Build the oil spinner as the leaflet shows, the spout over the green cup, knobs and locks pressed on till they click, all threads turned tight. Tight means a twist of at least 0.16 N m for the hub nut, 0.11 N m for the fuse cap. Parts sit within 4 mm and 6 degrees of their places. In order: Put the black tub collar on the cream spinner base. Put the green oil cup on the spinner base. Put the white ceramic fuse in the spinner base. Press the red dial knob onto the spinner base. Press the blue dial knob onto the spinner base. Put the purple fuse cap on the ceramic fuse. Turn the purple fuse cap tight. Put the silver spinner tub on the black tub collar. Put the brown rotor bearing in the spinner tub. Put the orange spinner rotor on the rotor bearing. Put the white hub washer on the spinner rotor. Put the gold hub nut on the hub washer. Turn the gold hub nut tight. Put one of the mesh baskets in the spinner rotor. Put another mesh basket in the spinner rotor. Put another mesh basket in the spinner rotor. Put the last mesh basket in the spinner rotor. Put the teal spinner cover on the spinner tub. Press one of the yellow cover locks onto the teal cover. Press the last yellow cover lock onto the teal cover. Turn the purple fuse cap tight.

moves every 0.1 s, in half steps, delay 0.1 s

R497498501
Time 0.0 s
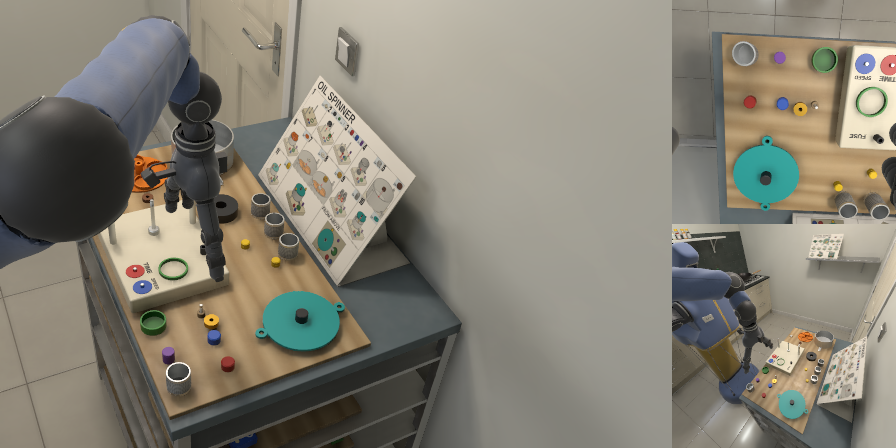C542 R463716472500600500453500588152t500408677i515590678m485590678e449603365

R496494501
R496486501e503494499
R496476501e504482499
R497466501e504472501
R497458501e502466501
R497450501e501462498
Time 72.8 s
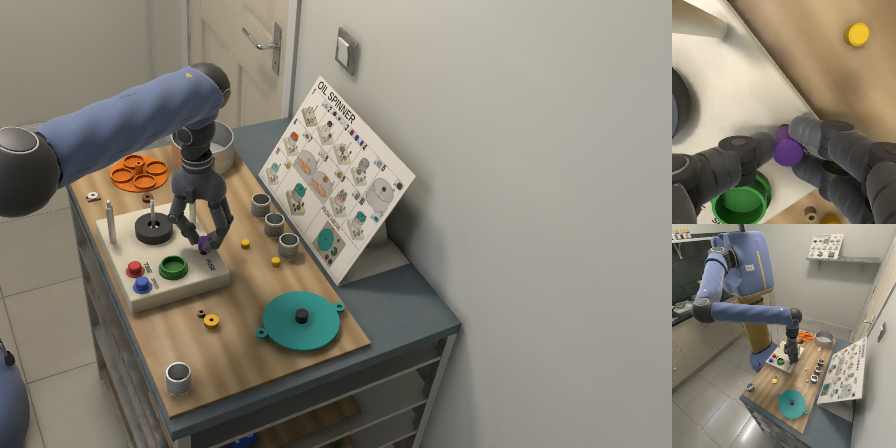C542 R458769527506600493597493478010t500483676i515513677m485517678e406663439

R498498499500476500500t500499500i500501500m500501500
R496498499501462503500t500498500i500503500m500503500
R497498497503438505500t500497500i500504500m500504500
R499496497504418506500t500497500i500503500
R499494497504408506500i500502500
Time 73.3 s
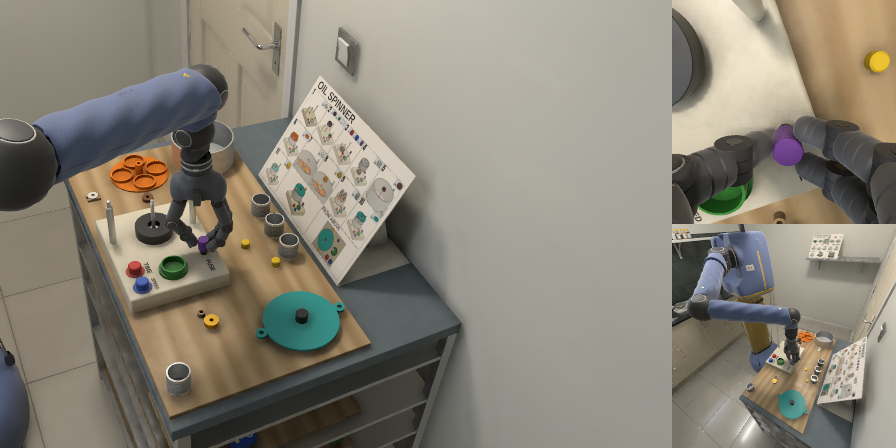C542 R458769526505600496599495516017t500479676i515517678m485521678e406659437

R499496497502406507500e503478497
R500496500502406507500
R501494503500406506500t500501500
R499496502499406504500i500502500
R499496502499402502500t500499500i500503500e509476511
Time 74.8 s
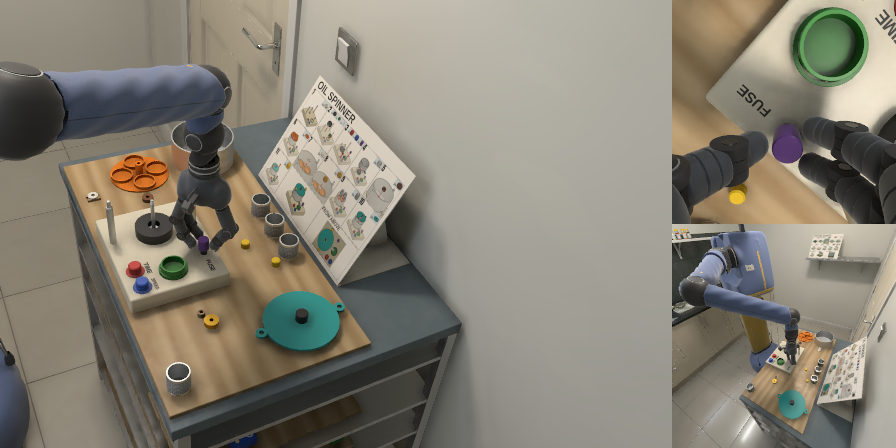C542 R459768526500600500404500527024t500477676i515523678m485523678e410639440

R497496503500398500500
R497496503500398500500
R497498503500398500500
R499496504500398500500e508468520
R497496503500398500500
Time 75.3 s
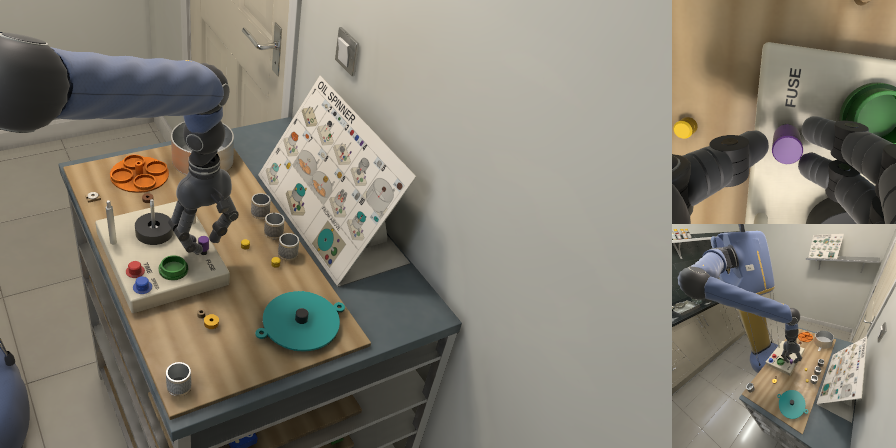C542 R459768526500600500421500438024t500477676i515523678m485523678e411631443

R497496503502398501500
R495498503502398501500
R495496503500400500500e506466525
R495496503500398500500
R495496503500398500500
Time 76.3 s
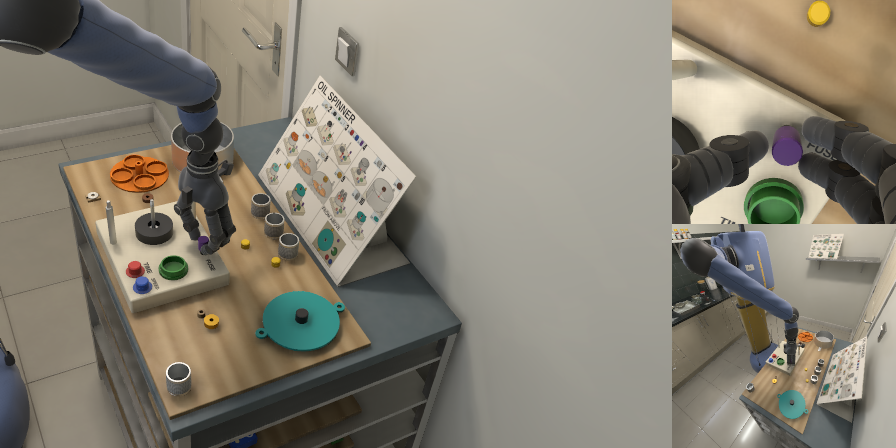C542 R458768526500600499584500445024t500477676i515523678m485523678e414611456

hold
hold
R496498501500504500500t500501500i500499500m500499500
Rt500504500i500496500m500496500
R497496501500506500500
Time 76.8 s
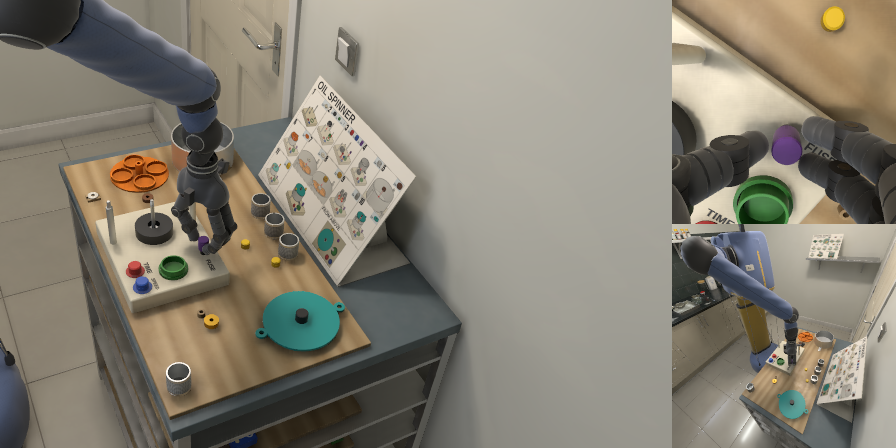C542 R458768526500600500587500450023t500477676i515522678m485522678e414609457

R499496502500510500500t500504500i500496500m500496500
R497498501500518500500t500504500i500496500m500496500
R497498503500530500500t500499500i500496500m500496500
R499496504500558500500i500496500m500495500e498556468
R499498502498586499500t500503499i500499499m500498499
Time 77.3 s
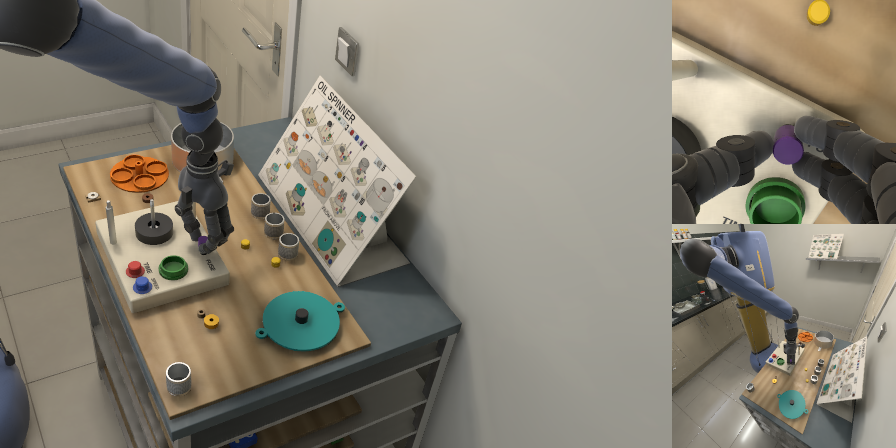C542 R458768527500600500576500435015t500480676i515517678m485518678e414611455

R500500500498598499500t500511497i500495498m500492497
R499498504498602499500t500516494i500491496m500490495
R499496502498602499500t500516494i500489496m500489496
R500496500499602497500t500516494i500489496m500488496
R498496499501602498500
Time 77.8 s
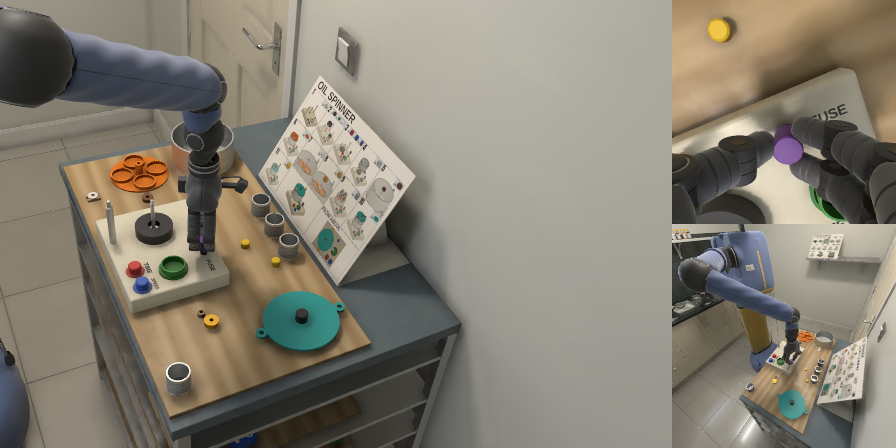C542 R459768527500600500495500400010t500483676i515515677m485516678e412624447

R498496499500602500500e497536484
R498496499498598499500
R497498501498594499500
R496498499500590500500
R496496499500592500500e501516498
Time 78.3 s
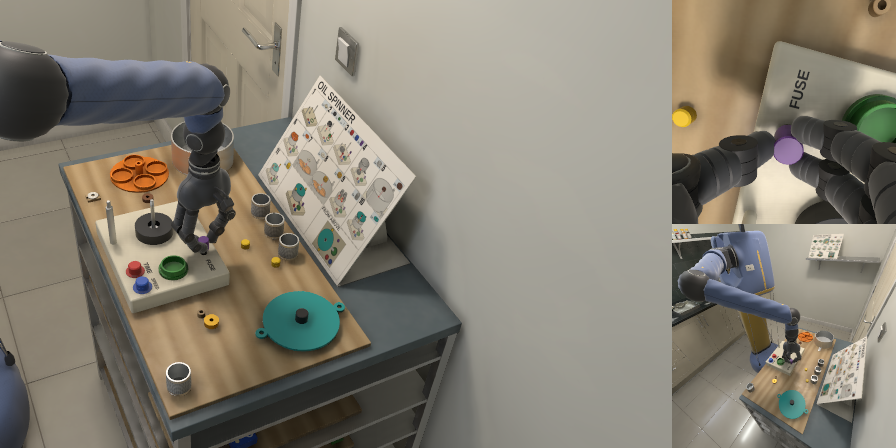C542 R459768526500600500418500443010t500483676i515515677m485515678e411634442

R496498499498596499500
R496498501498598499500
R496496501500602500500e496532492
R494498500500602500500
R494498500500600500500
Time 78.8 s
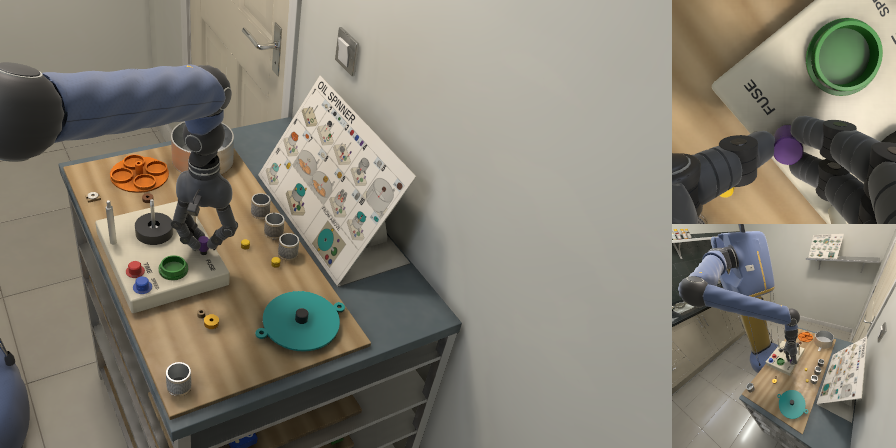C542 R459768526500600500404500530010t500483676i515514677m485515678e409639439

R495496503499602502500
R495498503499600502500e496528499
R495498503498598499500
R495496503498598499500
R494496504500596500500
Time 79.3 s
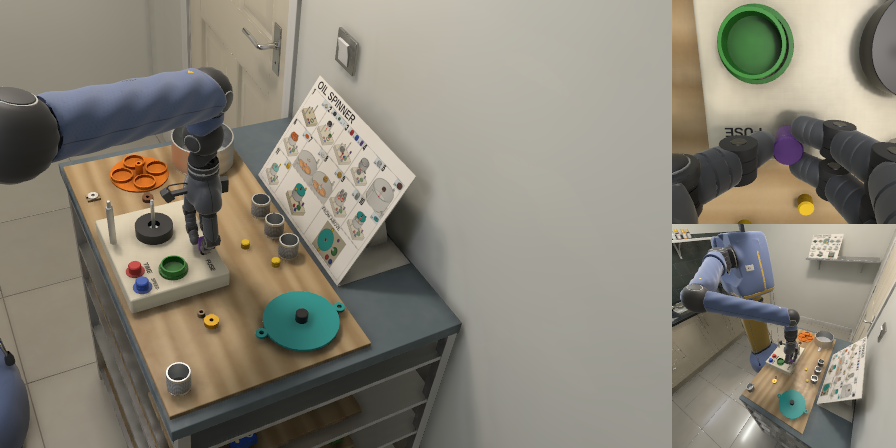C542 R459768525500600500466500594010t500483676i515514677m485515678e408647437

R494498504500598500500e496524499
R494498504498596499500
R496498505498596499500
R496498505500598500500
R496498505500598500500
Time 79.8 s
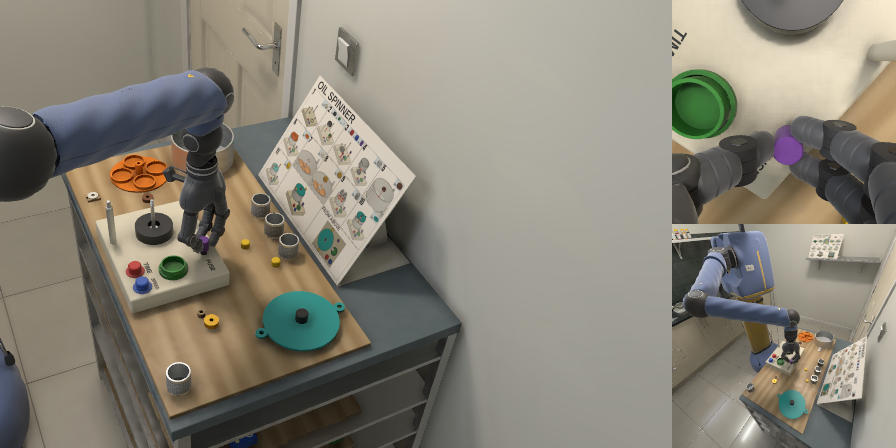C542 R458769525500600500553500585010t500483676i515514677m485515678e406654436

R497498503500598500500e496522501
R499496504500596500500
R499498504498596499500
R499498504498598499500
R499498504498586499500
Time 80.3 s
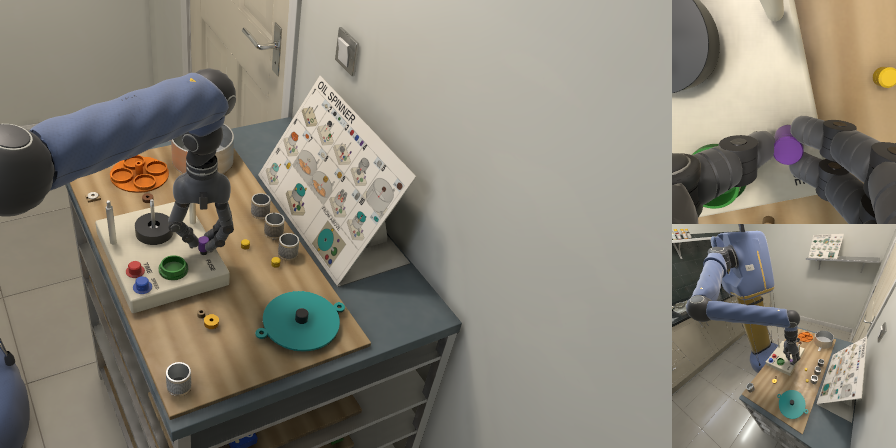C542 R458769526500600500599500511010t500483676i515514677m485515678e405660436

R499498502501548498500
hold
R497496501500502500500t500516492m500490495
hold
hold
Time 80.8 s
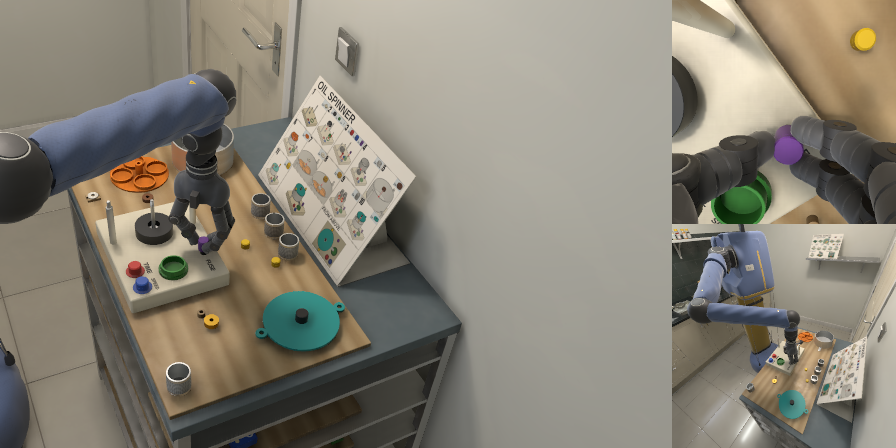C542 R458769526500600500598500480010t500483676i515514677m485516678e404663435

R499496502500494500500t500511496i500494498m500493498e504486501
R499496502500486500500t500503500i500498500m500498500e508474503
R497496501500476500500t500499500i500501500m500501500
R497496501500462500500t500498500i500502500m500503500
R498498499500436500500t500497500i500503500m500504500
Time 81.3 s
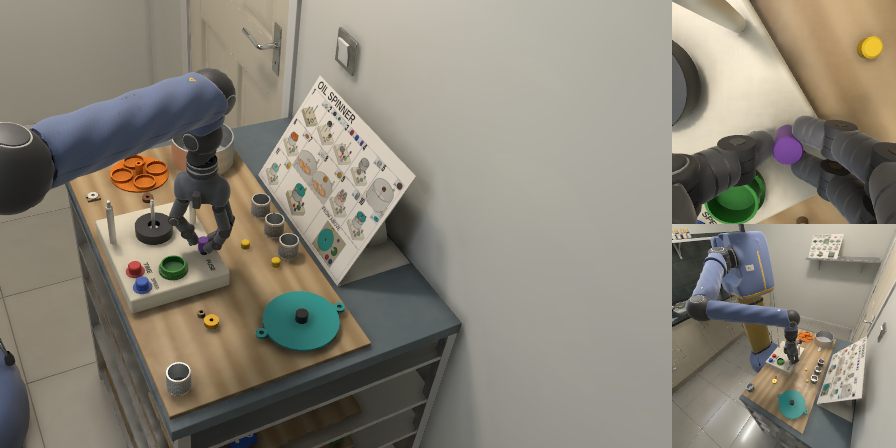C542 R458769526500600500600500493013t500481677i515516678m485517678e405659436

R498498499500414500500t500496500i500505500m500505500
R498496499500404500500i500505500m500504500e504480501
R497496501500402500500
R499496502500402500500e507472504
R498498499500402500500
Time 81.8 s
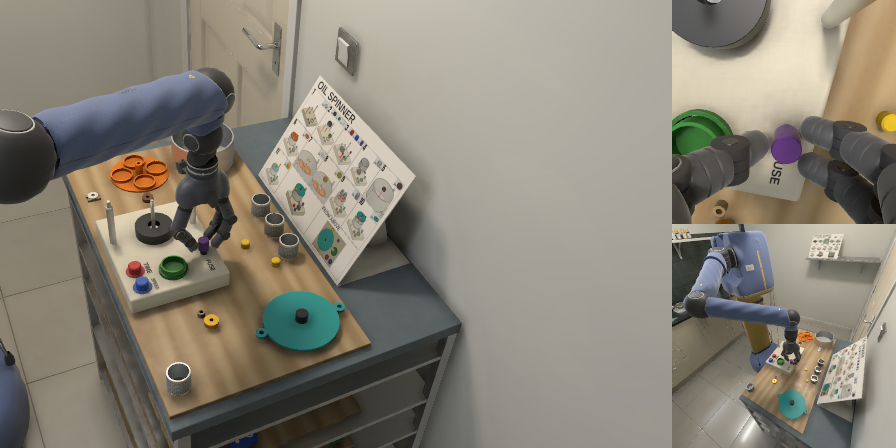C542 R458769526500600500574500567023t500477677i515522678m485522678e406655436

R500496500502400501500
R500496500502400501500
R499498502500402500500e506478508
R499496502500402500500
R499496504500402500500e506472508
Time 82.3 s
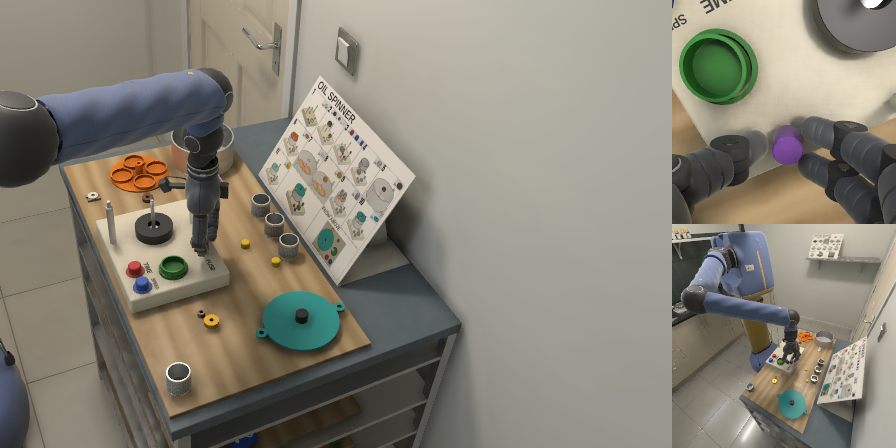C542 R459769526500600500491500600023t500476677i515522678m485522678e408648437

R499498502500402500500
R499496502500402500500
R497498501500402500500e508474513
R499496504502400501500
R499494504502400501500
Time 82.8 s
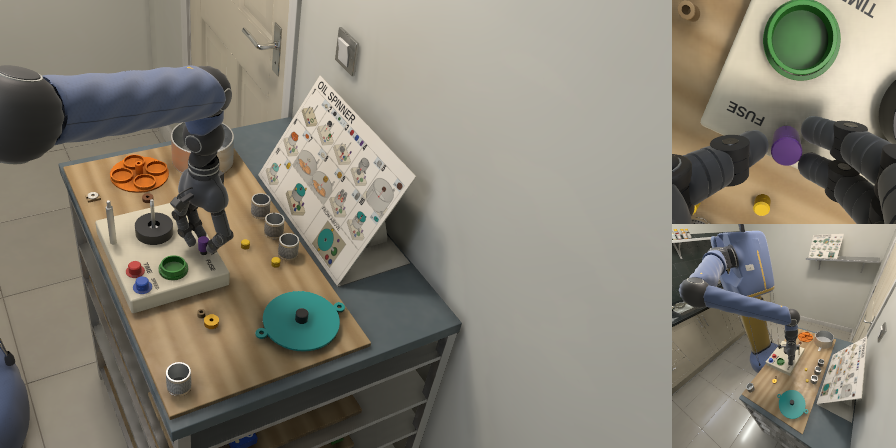C542 R459769526500600500415500553023t500476677i515522678m485522678e409641439

R499496504500402500500e506472515
R497496503500400500500
R498496506500398500500
R497498503500398500500e507474517
R497496503503398499500
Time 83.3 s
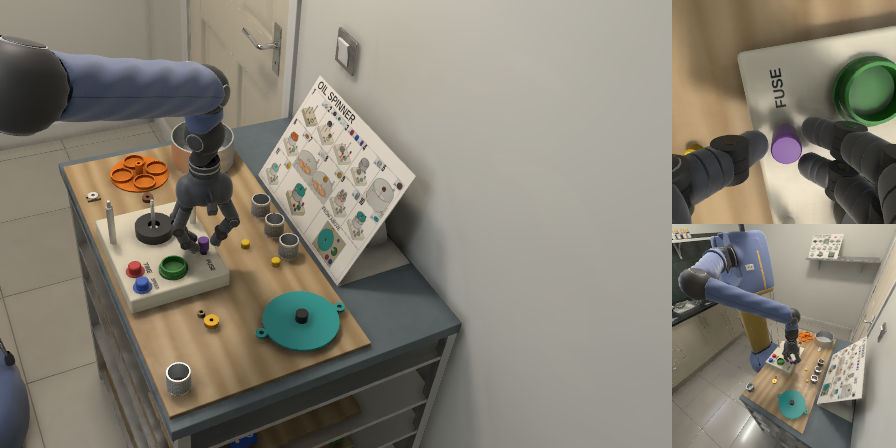C542 R459769526500600499407500464023t500476677i515522678m485522678e411632443

R495496503502398501500e505468516
R497494501500398500500
R497496503500396500500
R496498505500396500500e506468525
R495498503500398500500
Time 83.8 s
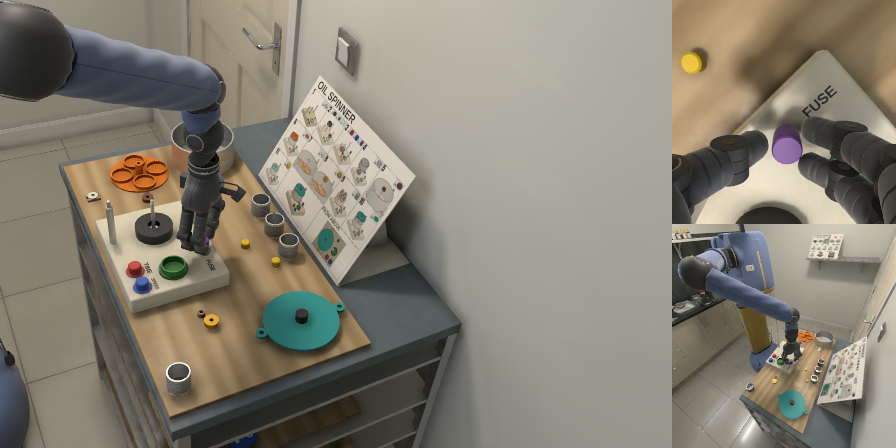C542 R459769526500600500476500403023t500476677i515522678m485522678e412623448

R496496501500398500500
R496496501502398501500e504464527
R496496501502398501500
R496496501500398500500
R496496501500418500500
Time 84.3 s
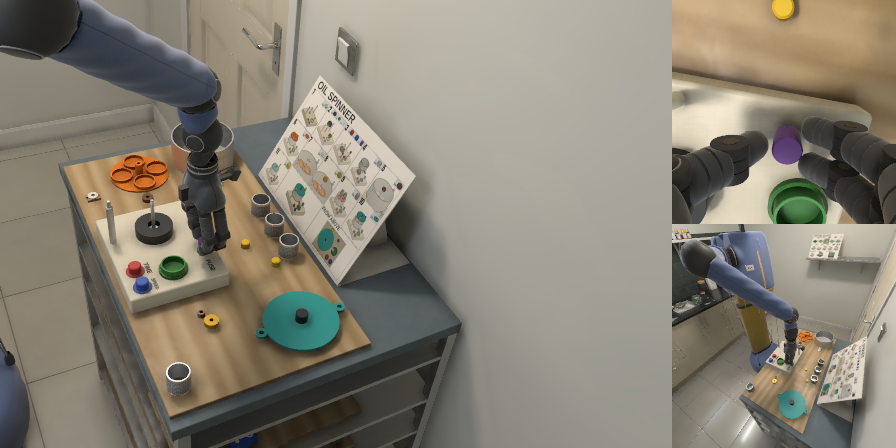C542 R458769526500600500565500424023t500476677i515522678m485522678e413612455

R497496501500456500500
R497498501
hold
hold
R497496501500504500500t500505500i500496500m500495500
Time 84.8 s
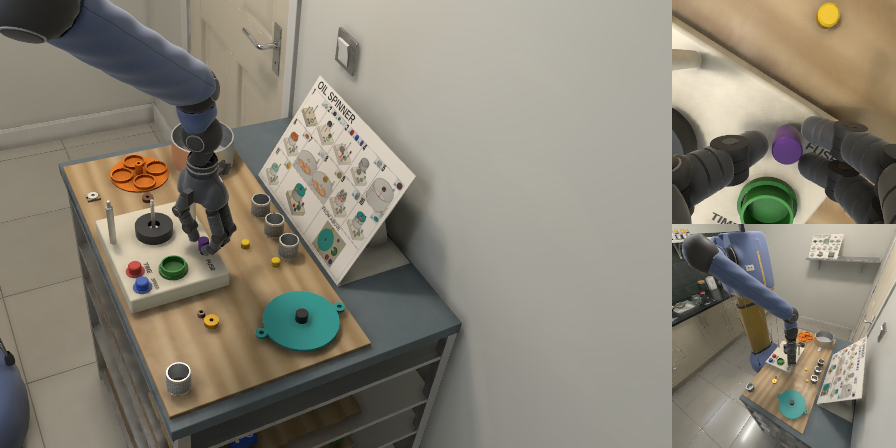C542 R458769526500600500584500446023t500476677i515522678m485522678e414608458

Re500520487
R497498503500506500500t500505500i500496500m500495500e500530481
R497498501500510500500t500501500i500496500m500495500e501528485
R499498502500518500500i500496500m500501500e500524487
R499498502500530500500i500495500m500501500
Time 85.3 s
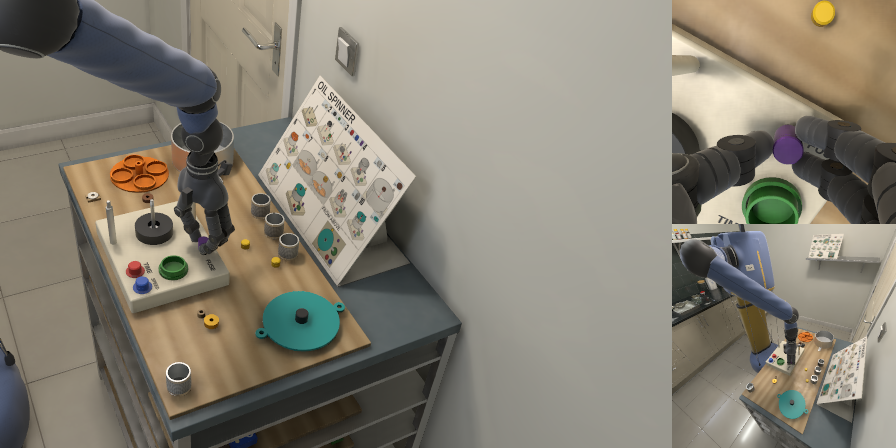C542 R458768526500600500581500441014t500480677i515517678m485517678e414612455

R499498504498558499500t500502499i500501500m500499499
R499496502498586499500t500508497i500497498m500494498
R497498501498602499500t500513495i500493497m500489497
R497498501500604500500t500517493i500488496m500485495
R499496502500602500500i500489496m500488495e496540480
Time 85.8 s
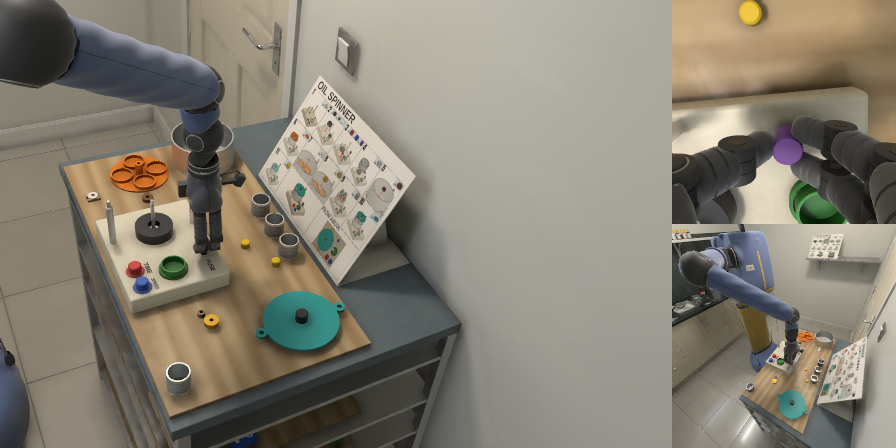C542 R459769527500600500524500403010t500483676i515515677m485516678e413619450

R498496499498602499500
R497496501498604499500
R497496501498604499500m500489496
R497496501500604500500e497538484
R496496501498604499500
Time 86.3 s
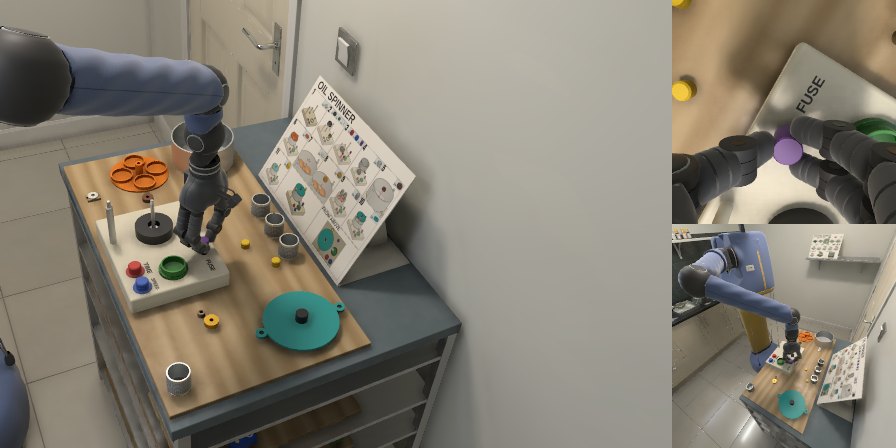C542 R459769526500600500435500424010t500483676i515514677m485515677e412630444

R496496501498604499500
R496496501500598500500e497536491
R496496501500592500500e497518495
R496496501498588499500
R495496503498590499500e496522494
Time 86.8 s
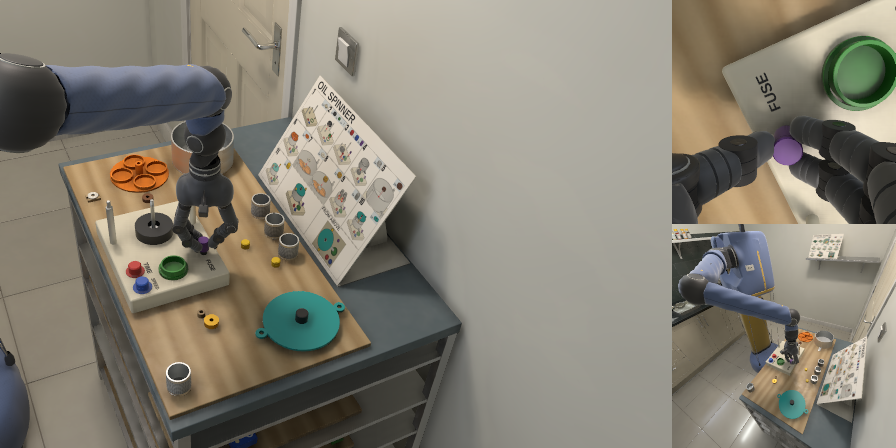C542 R459769526500600500400500505009t500483676i515514677m485515678e410637441

R495496503500594500500
R495496503500596500500
R495496503498598499500e497528497
R495496503498600499500
R495496503498600499500
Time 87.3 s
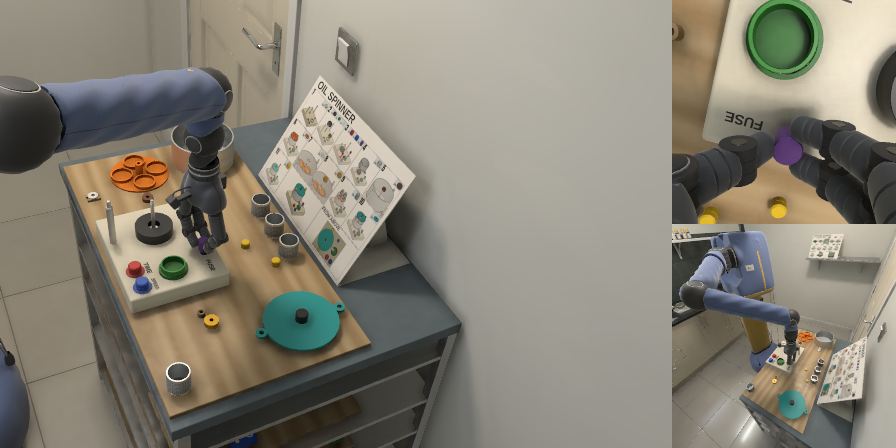C542 R459769525500600500440500580009t500483676i515514677m485515678e409643438

R495496503500600500500
R495496503500598500500e495526496
R497498503498598499500
R497496503498600499500
R497496503498600499500e494526498
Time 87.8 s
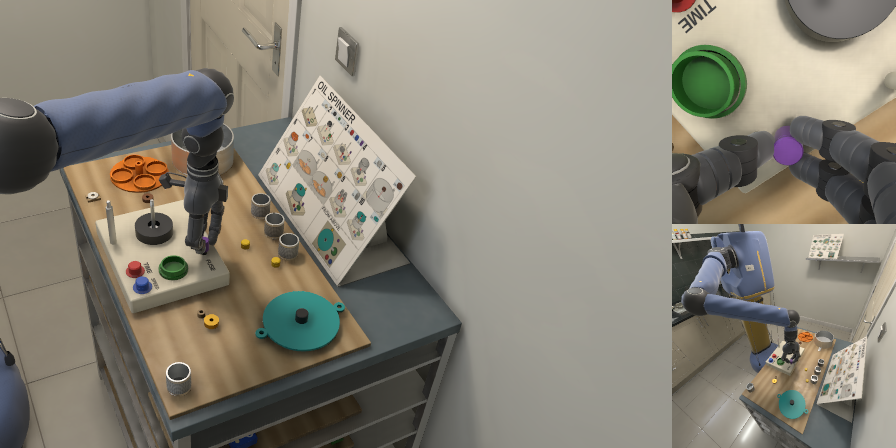C542 R458769525500600500528500596009t500483676i515514677m485515678e407650436

R497498503500600500500
R497496503498598499500
R497496503498598499500e496524501
R499496504498598499500
R499496504500600500500
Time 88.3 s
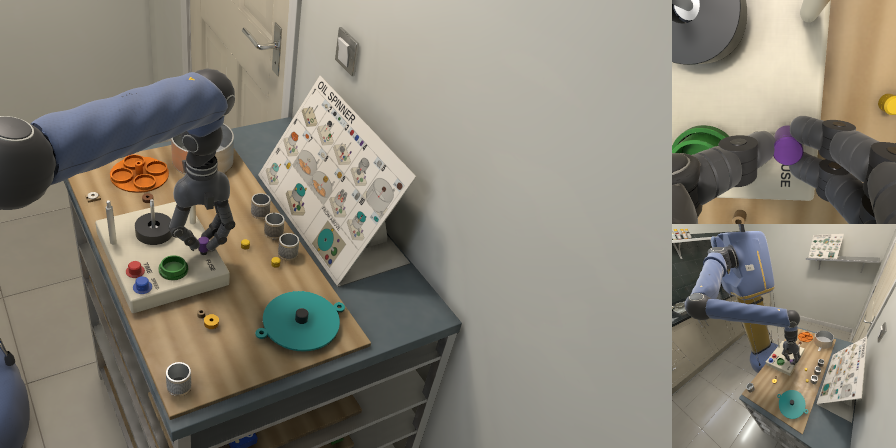C542 R458769526500600500593500536009t500483676i515514677m485515678e406657436

R499496502500594500500e496520501
R497496501498564499500
hold
hold
hold
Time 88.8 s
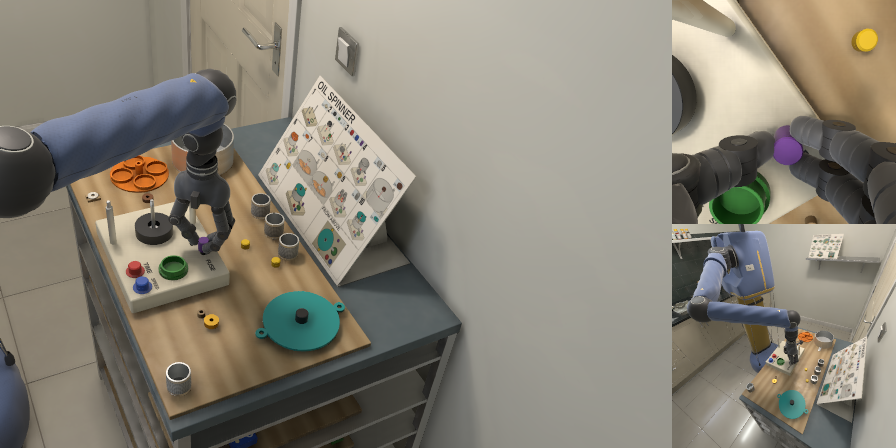C542 R458769526500600500598500481009t500483676i515514677m485515678e405661436

R498496499500494500500t500509497i500495498m500493498e502492501
R498496499500486500500t500501500i500499500m500499500e504486501
R498496499500474500500t500499500i500501500m500501500
R498498499500462500500t500498500i500502500m500503500
R498498499500438500500t500497499i500503499m500504499e504484501
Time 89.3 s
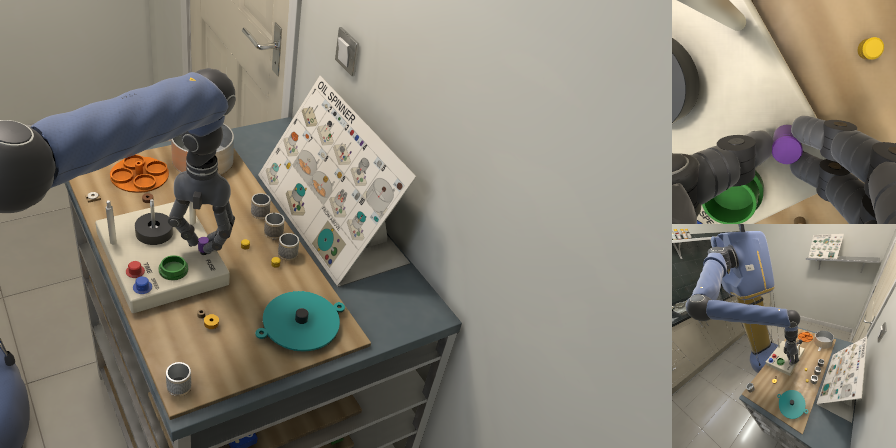C542 R458769526500600500600500495013t500480677i515515678m485516678e405659436

R498496499500414500500t500496499i500506500m500506500
R497496501500404500500t500496499i500506500
R497496501502402501500t500498500i500505501e507476504
R497496501502402501500
R500496500500402500500i500501500
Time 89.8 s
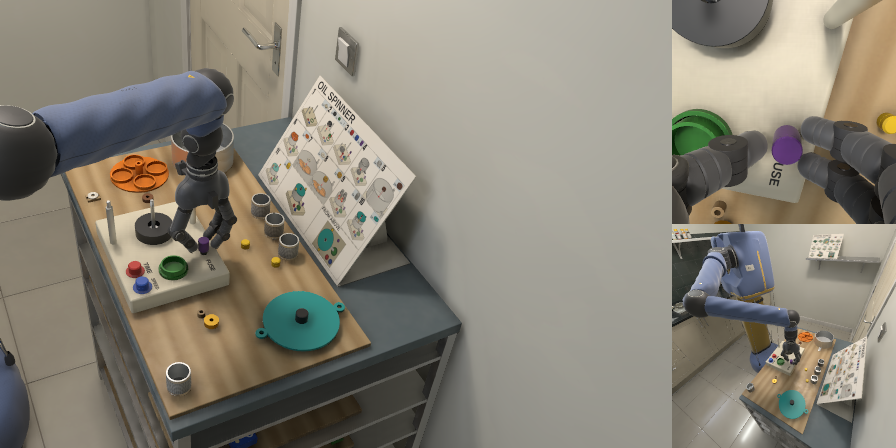C542 R458769526500600500573500568024t500476676i515522678m485522678e407653436

R497498501500400500500
R499498502500402500500e506478508
R500496500500402500500
R499494502500402500500e509472511
R497498501500402500500
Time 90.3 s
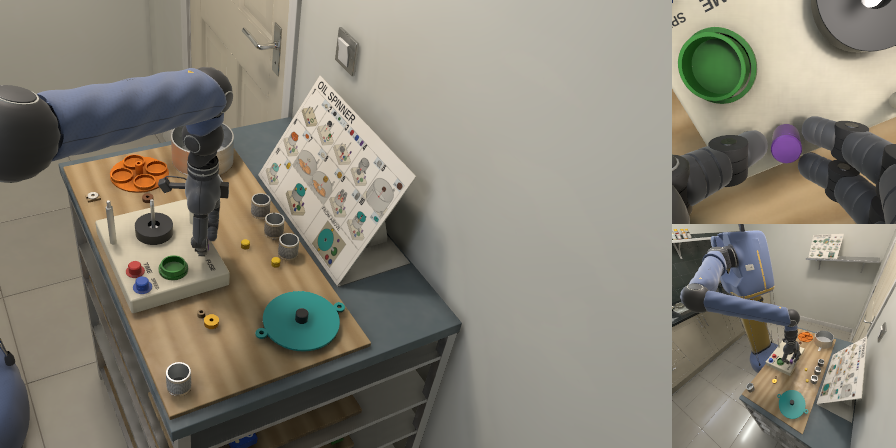C542 R459769526500600500490500600024t500476676i515523678m485522678e408646437

R501496503500402500500
R499496502500402500500e505472510
R499496504502402501500
R499496504500400500500
R499498504500398500500e509474518
